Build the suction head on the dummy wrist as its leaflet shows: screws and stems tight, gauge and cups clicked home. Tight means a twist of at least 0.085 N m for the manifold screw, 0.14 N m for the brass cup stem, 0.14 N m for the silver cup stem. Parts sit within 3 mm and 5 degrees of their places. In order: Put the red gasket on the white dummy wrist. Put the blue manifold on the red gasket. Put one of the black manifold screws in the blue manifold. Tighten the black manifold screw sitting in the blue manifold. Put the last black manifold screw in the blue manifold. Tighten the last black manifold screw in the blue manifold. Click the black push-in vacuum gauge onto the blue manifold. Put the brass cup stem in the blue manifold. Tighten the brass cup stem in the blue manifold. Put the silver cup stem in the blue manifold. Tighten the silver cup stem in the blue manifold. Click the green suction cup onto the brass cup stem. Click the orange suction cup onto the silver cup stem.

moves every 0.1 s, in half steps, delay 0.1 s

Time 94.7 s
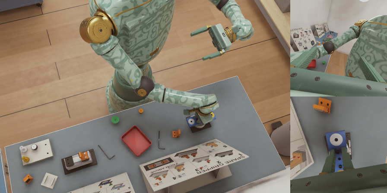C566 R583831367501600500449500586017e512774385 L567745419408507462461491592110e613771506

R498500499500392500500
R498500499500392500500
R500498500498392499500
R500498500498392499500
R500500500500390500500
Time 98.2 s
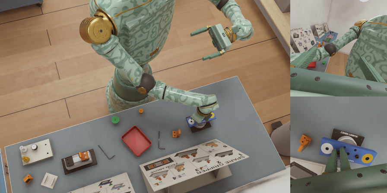C566 R583831367500600499574500567009e514776390 L567745419408507462461491592110e613771506

R503498503501612498500
R503498503501612498500
R501498502501614498500
R501498502501614498500e505504518
R501498502501612498500
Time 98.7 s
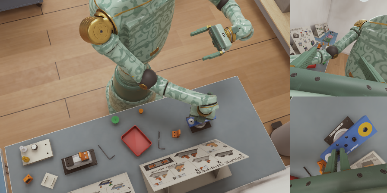C566 R583831367500600500596500471009e516777397 L567745419408507462461491592110e613771506

R501498502501604498500
R501498502501568498500
hold
R501498502500506500500
hold
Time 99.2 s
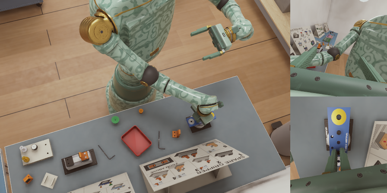C566 R583831367501600500554500416009e518777400 L567745419408507462461491592110e613771506

hold
R501498502500494500510
R501498502500482500509
R501498502500446500500
R499500502500410500500e487502479
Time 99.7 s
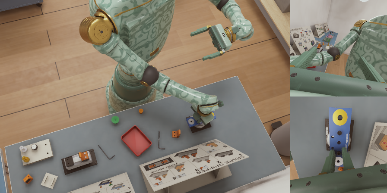C566 R583831367500600500559500419018e518777400 L567745419408507462461491592110e613771506

R498500499500394500500
R498498499500390500500
R498498499500390500500
R500500500500390500500
R500500500502390501500
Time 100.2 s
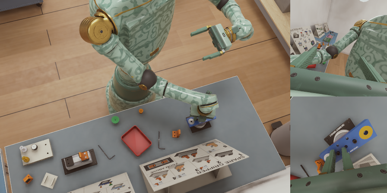C566 R583831367501600499600499499018e515777395 L567745419408507462461491592110e613771506

R498500499502388501500
R498500499500388500500e491494476
R499498502500390500500
R499498502500390500500
R500500500500390500500
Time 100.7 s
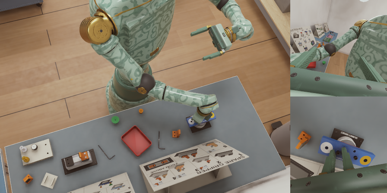C566 R583831367501600500543500590018e513775388 L567745419408507462461491592110e613771506

R500500500500390500500
R498500499500390500500
R498500499500390500500
R500498500500388500500
R500498500500388500500
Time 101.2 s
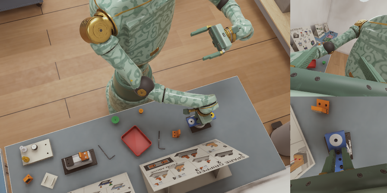C566 R583831367501600500445500583018e512773384 L567745419408507462461491592110e613771506

R499500502500390500500
R499500502498390499500
R500498500498390499500
R498498499500390500500
R498500499499388502500
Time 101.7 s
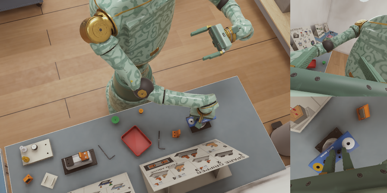C566 R583831367501600500400501506018e512772382 L567745419408507462461491592110e613771506

R500500500500388500500
R500498500500390500500
R498498501500390500500
R498500501500390500500
R500500500500390500500
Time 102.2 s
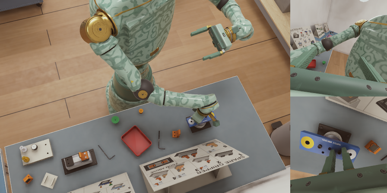C566 R583831367501600500444500417018e512770380 L567745419408507462461491592110e613771506

R500498500500398500482
R500498500500440500500
R501500504500492500500
R501500504500550500500
R501500504502592499500
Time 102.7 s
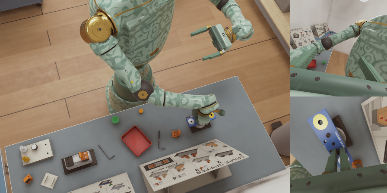C566 R583831367501600499505499400009e512769378 L567745419408507462461491592110e613771506

R501500504502608499500
R501500504501612498500
R501500504501614498500
R501500504500612500500
R501500504502612501500
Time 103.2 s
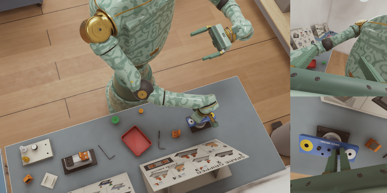C566 R583831367501600499423500437009e512771380 L567745419408507462461491592110e613771506

R501500504502612499500e501504504
R501498504501614498500
R501498504501614498500
R501498504501612498500
R501498504501612498500
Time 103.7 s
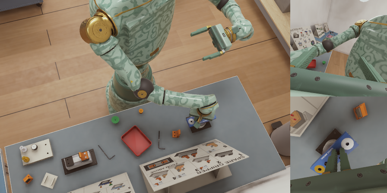C566 R583831367500600499406501534009e512772382 L567745419408507462461491592110e613771506

R503500505502612499500
R503500505502614499500
R503500505501614498500
R503498505501612498500
R503498503501612498500
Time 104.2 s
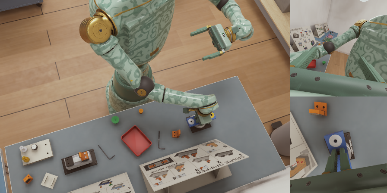C566 R583831367500600499490501600009e513775387 L567745419408507462461491592110e613771506

R503500503502614499500
R503498503501614498500e505504512
R503498503501612498500
R503498503501612498500
R503498503501614498500
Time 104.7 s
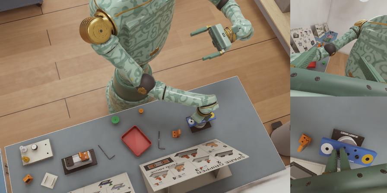C566 R583831367500600500574500568009e514776390 L567745419408507462461491592110e613771506

R503498503501614498500
R503498503501614498500
R501498502501612498500
R501498502501612498500e505502518
R501498502501614498500
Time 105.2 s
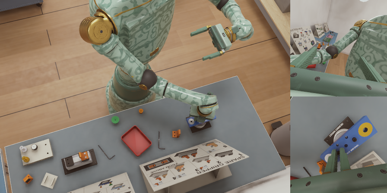C566 R583832367500600500596500472009e516777396 L567745419408507462461491592110e613771506

R501498502501606498500
R501498502500566500500
R501498502500526500500
hold
hold
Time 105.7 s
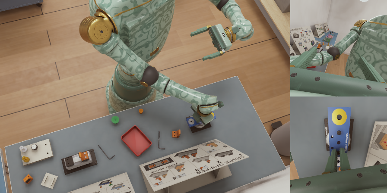C566 R583832367500600500555500416009e518777400 L567745419408507462461491592110e613771506

R501498502501494498510
R501498502501482498509
R499500502500448500500
R498500499499412502500e490500478
R498500499500394500500
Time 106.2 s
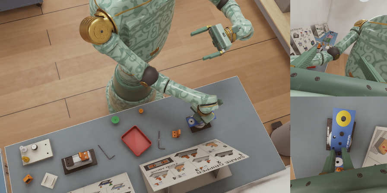C566 R583831368501600500569499428018e517777399 L567745419408507462461491592110e613771506

R498500499500390500500
R500498500500388500500
R500500500500388500500
R500500500500390500500
R498500499500390500500
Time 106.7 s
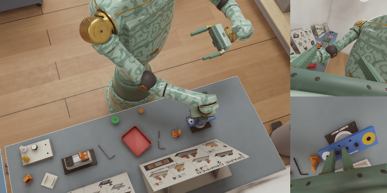C566 R583831367501600500598499521018e515777393 L567745419408507462461491592110e613771506

R498500499500390500500e493492475
R498500499500390500500
R500500500499390502500
R500500500499388502500
R500500500500388500500
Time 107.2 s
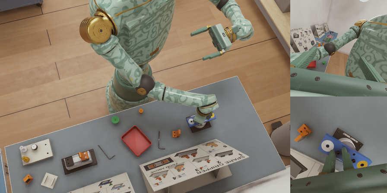C566 R583831367501600500533500594018e513775388 L567745419408507462461491592110e613771506

R498500501500390500500
R498500499500390500500
R498500499500388500500
R498500499500388500500
R498500499500390500500
